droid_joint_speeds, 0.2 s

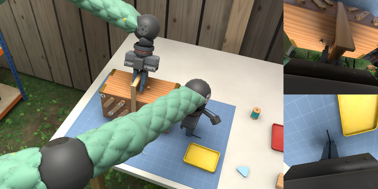R joints 100 6 -125 49 -59 72 76, 1031 -16 12, 0 0 -100, -66 -75 0, 4. L joints 113 30 -120 81 -41 74 -88, 871 110 165, -24 -36 -90, 83 -56 0, 16. Torso joints 545. Camera 690 -604 880, 18 68 -71, 97 -26 0

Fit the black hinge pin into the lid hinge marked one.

[0.00, 0.00, 0.00, 0.00, 0.00, 0.00, 0.00, 1.00, 0.00, 0.00, 0.00, 0.00, 0.00, 0.00, 0.00, 1.00, 0.000]
